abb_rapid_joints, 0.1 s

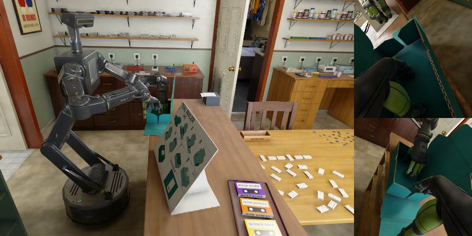R joints 59 66 -58 106 101 -59 -32, 458 -230 990, 3 10 -99, 46 88 10, 96, tips 15 -13 123, 21 105 124, 4 106 125, -12 107 121, -28 103 103. L joints 55 11 -49 69 73 -78 -49, 524 -13 897, 0 0 -100, -2 100 0, 62, tips 15 -10 124, 21 -86 125, 4 -87 125, -13 -88 122, -27 -89 109. Torso joints 455. Base. Camera 503 -1401 1538, 9 89 -44, 100 -8 3
T_ROB_R: MoveAbsJ [58.5,65.8,-57.8,105.9,100.5,-58.9,-31.5], vmax, fine, tool0;
T_ROB_R: g_MoveTo 96.0;
T_ROB_R: Set_thumb [14.9,-12.5,122.9];
T_ROB_R: Set_index [21.2,105.4,124.3];
T_ROB_R: Set_middle [3.8,105.8,125.0];
T_ROB_R: Set_ring [-12.4,106.5,121.3];
T_ROB_R: Set_little [-28.2,103.5,102.8];
T_ROB_L: MoveAbsJ [54.6,11.4,-49.1,69.4,72.7,-77.7,-49.2], vmax, fine, tool0;
T_ROB_L: g_MoveTo 61.9;
T_ROB_L: Set_thumb [15.4,-9.7,124.2];
T_ROB_L: Set_index [20.6,-85.9,125.2];
T_ROB_L: Set_middle [3.7,-87.2,124.7];
T_ROB_L: Set_ring [-12.9,-88.3,121.6];
T_ROB_L: Set_little [-27.4,-89.5,109.1];
Set_torso [455.2];
Set_base [0.0,0.0,0.0];

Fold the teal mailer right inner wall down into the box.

T_ROB_R: MoveAbsJ [57.4,69.2,-57.9,108.5,99.5,-56.9,-22.7], vmax, fine, tool0;
T_ROB_R: Set_thumb [14.9,-12.6,122.9];
T_ROB_R: Set_index [21.1,105.9,124.0];
T_ROB_R: Set_middle [3.7,106.1,124.9];
T_ROB_R: Set_ring [-12.4,107.1,121.1];
T_ROB_R: Set_little [-28.2,103.8,102.7];
T_ROB_L: MoveAbsJ [53.8,11.4,-49.5,68.6,72.4,-77.3,-50.1], vmax, fine, tool0;
T_ROB_L: g_MoveTo 65.1;
T_ROB_L: Set_thumb [14.9,-7.3,124.6];
T_ROB_L: Set_index [21.3,-87.1,125.5];
T_ROB_L: Set_middle [3.7,-87.2,125.0];
T_ROB_L: Set_ring [-12.8,-88.4,121.6];
T_ROB_L: Set_little [-27.4,-90.1,109.2];
Set_base [0.0,-0.1,0.0];
